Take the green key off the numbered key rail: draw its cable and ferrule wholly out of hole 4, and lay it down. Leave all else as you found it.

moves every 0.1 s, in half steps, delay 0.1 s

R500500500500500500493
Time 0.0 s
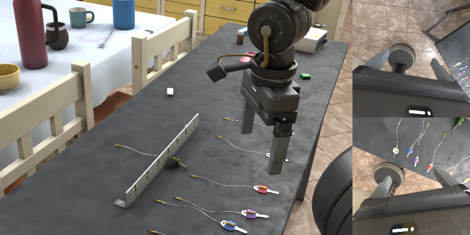C529 R536598395500600500478500597110e583498422 L524585279500600500477500597110e579495244

R494504508501504502500
R485510524500512506481
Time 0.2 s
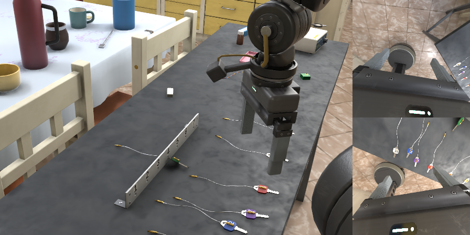C529 R535598395500600500478500598108e583498422 L524585279500600500477500597110e579495244

R474516541502520512500
R462522557502526518488
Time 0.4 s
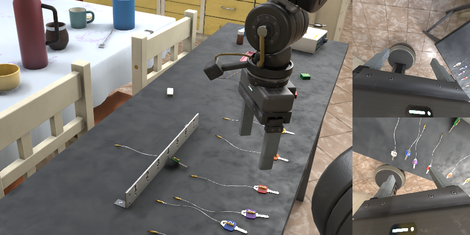C529 R533599398497600500483499599091e583499423 L524585279500600500477500597110e579495245

R457526565503530520500
R458526567503532520489
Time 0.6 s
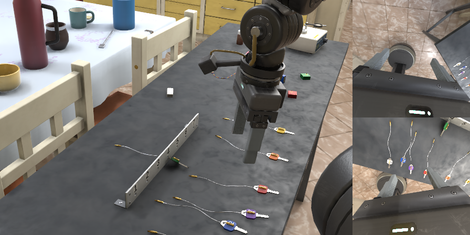C529 R529602405490599502494498600079e585503426 L524585279500600500477500597110e579495244

R460524562503532520500
R466520554503530520488
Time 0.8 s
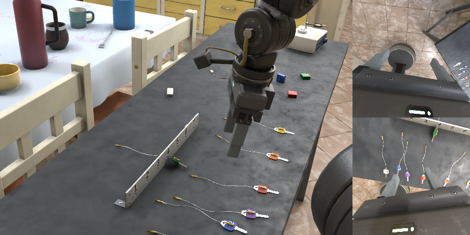C529 R525605412483599504506497600068e586507429 L524585279500600500477500597110e579495244

R471516544503530520500
R471516539503532520496
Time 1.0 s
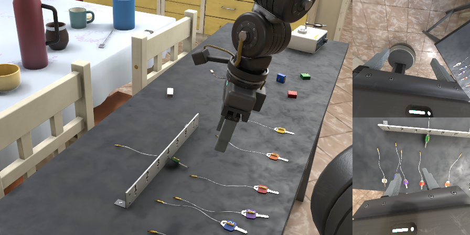C529 R521607417477597507517497599056e588511432 L524585279500600500477500597110e579495244

R472522541502528518500
R471526546503522514500
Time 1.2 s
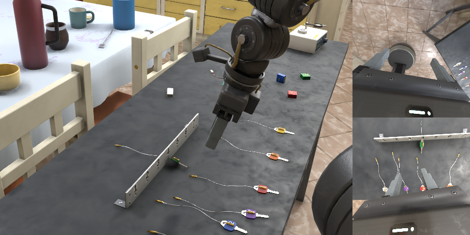C529 R518609421472595511528498596051e589514433 L524585279500600500477500597110e579495244

R469538551501516510500
R463550559501512508497
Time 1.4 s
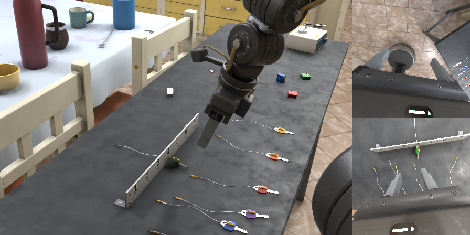C529 R515612427468594513535499594051e589517434 L524585279500600500477500597110e579495244

R466552556501510508500
R476542540502508506500
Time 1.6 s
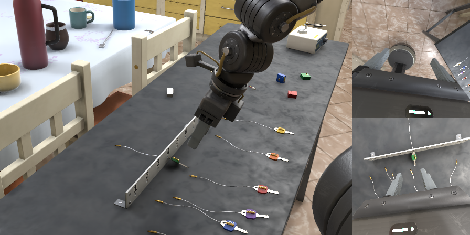C529 R511618433466593515539500592048e587521435 L524585279500600500477500597110e579495244

R486526522501506504500
hold
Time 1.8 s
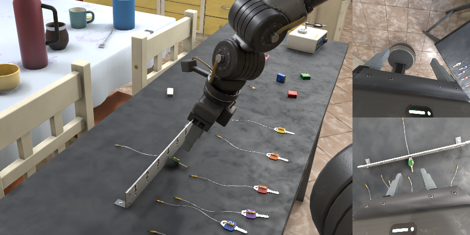C529 R509622437466592516542500591048e585523434 L524585279500600500477500597110e579495244

hold
hold
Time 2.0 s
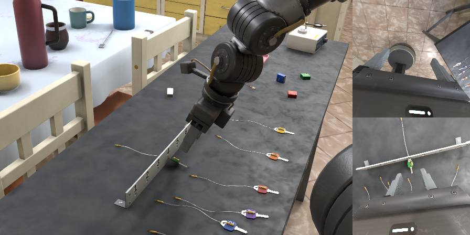C529 R508623437465592517543500590048e584524434 L524585279500600500477500597110e579495244

R500502500
R492514503
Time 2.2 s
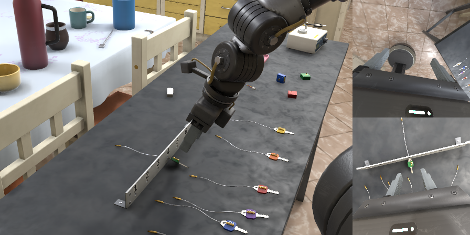C529 R509622437465592517543500590048e584524434 L524585279500600500477500597110e579495244

R486526507501500502497
R480542509
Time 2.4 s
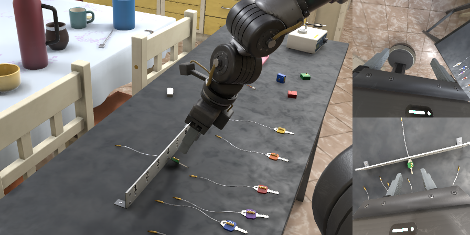C529 R507624438465592517543500590048e583524433 L524585279500600500477500597110e579495244

R478550510
R480546509
